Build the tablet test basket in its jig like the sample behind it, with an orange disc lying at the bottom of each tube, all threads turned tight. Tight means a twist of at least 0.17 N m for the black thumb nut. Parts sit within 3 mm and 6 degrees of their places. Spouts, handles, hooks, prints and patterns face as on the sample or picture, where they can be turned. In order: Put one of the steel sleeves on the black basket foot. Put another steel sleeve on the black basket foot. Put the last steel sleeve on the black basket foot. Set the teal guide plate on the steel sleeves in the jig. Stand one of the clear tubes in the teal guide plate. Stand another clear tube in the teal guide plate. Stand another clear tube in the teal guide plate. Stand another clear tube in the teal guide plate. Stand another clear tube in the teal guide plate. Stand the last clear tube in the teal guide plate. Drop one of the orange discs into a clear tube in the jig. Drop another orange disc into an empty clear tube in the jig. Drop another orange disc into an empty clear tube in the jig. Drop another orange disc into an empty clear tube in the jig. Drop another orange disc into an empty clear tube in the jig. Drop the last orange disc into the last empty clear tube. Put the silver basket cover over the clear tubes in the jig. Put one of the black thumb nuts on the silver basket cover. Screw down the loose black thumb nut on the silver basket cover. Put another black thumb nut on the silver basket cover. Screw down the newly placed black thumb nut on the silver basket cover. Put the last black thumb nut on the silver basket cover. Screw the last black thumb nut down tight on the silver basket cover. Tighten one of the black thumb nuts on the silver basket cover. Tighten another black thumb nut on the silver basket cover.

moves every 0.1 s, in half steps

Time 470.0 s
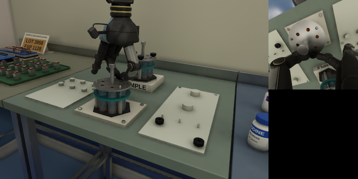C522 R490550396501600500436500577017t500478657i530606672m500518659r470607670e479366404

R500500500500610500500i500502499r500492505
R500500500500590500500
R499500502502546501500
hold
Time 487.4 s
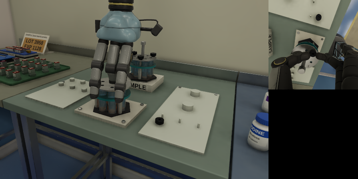C522 R491546377500600500476500403015t500479658i530595676m500517661r470595676e469369413

R498510499500528500500
R499506502500574500500
R499502502500604500500
R499502502500612500500
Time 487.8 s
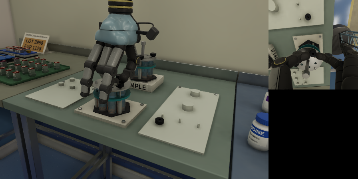C522 R491547376500600500436500423015t500479658i530595676m500517660r470595676e478366405

R499502502500612500500
R499502502500612500500
R499502502500584500500
R499502502502538501500
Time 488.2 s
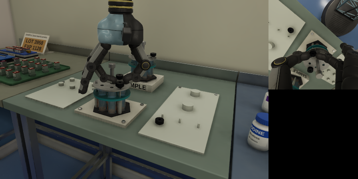C522 R491547377500600500401500489015t500479658i530595676m500517660r470595676e488363394

hold
hold
R497502501500496500500t500504498m500492496
R497502501500494500500t500501499m500498499
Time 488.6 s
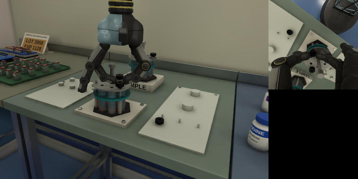C522 R491547377500600500400500492015t500479658i530595676m500517660r470595676e489363393

R497502501500494500500t500499500m500501500
R499502502500488500500e491504511
R500500500500456500500t500499500m500502500
R498500499500424500500t500498500m500502500
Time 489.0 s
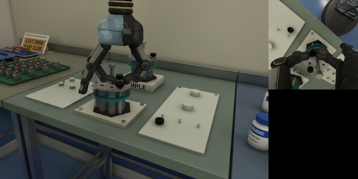C522 R491547377500600501403500477017t500478658i530595676m500518660r470595676e486364396

R499500497500410500500t500496500i500504498m500505500r500504498
R501500498500406500500t500496500i500516491m500505500r500515492
R501500498500406500500i500522487r500517491
R500500500500408500500t500499500i500521486r500520488
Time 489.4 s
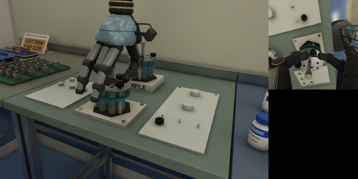C522 R491547376499600500440500420025t500474658i530608669m500523660r470607670e476368407

R500500500501408498500i500514489r500516489
R501500498501412498500i500508493r500511491
R501508498498432499500i500505496
R500514500498456499500r500503497
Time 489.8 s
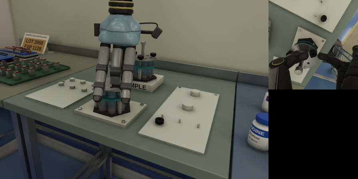C522 R491547376500600500493500400026t500474658i530622659m500524660r470621660e461376419

R503512499501480498500i500502499r500503497
Rr500503497
R500500500500500500500r500503497
Rr500503497
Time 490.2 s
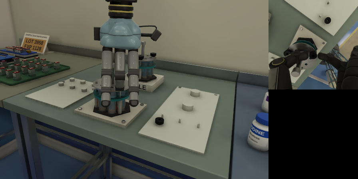C522 R491549376500600500507500400026t500474658i530624658m500524660r470619662e459379421

Rr500503497
Rt500502500m500498500r500506495
R500500500500502500500t500505500m500495500
R501500498500504500500m500495500
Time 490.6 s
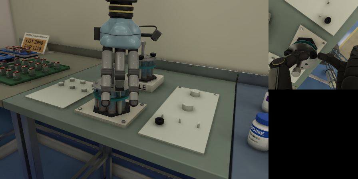C522 R491549376500600500507500400023t500476658i530623658m500522660r470622660e459379421

R501500498500506500500t500504500m500495500r500503497
R500500500500514500500t500500499m500497498
R500500500500550500500t500503497i500498501m500492496r500497502
R500500500500588500500t500507496i500494505m500488493r500493506
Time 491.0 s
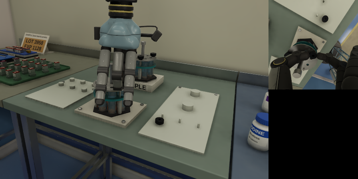C522 R491550376500600500489500401019t500477658i530622659m500520660r470623658e463376418

R500500500500608500500t500507496i500491507m500487493r500492506
R500500500500612500500t500508496i500493505m500487493r500492506
R499498502500612500500i500495503m500487494r500492506
R499498502500610500500i500499501r500492505
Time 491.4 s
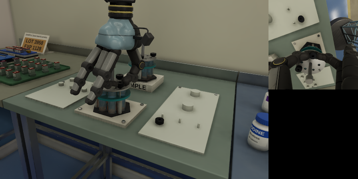C522 R491550376500600500420500440018t500478657i530607671m500518659r470614665e480369404

R500498500500610500500i500501499r500492505
R500498500500604500500r500492505
R500498500500564500500r500492505
R500498500502522501500i500503498r500492505
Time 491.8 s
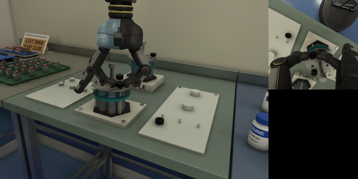C522 R491550376501600500400501506018t500478657i530603673m500519660r470604672e488366394

Rr500492504
hold
hold
Rr500497501
hold
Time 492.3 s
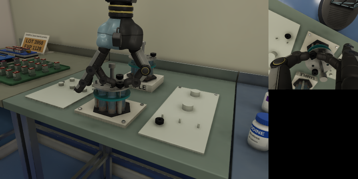C522 R491550377500600501400500507017t500478657i530604673m500518660r470596676e489366393

hold
hold
R498498499500498500500t500504498i500502499m500493497
R498498499500496500500t500501500i500501500m500499500
R500498500498494499500t500499500m500501500
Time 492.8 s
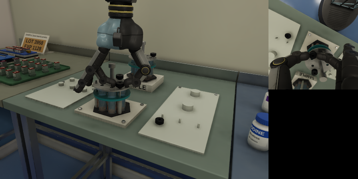C522 R491549376500600501400500505019t500477658i530605672m500519660r470594676e489366393

R500498500498488499500e488502514
R498500499500450500500t500499499m500500499e474506530
R498500499500410500500t500499499i500502499m500501499r500502499
R500500500500392500500t500497499m500503499
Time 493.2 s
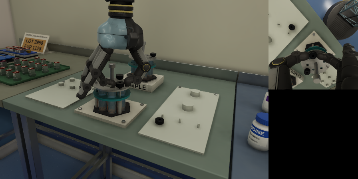C522 R491549376500600500408500460022t500475657i530604673m500521660r470595676e484367400

R500500500500390500500t500497500r500502499
R501500498500390500500t500498500i500503498m500502500r500505498
R501500498500390500500t500500501i500510493r500516491
R500500500500392500500r500520488
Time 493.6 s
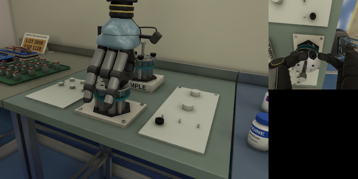C522 R491549376499600500468500405026t500473657i530611668m500523660r470605671e468374415

R500500500501398498500i500509494r500519488
R500500500501434498500i500507494r500514490
Ri500506495r500508493
R503500499500498500500r500504496
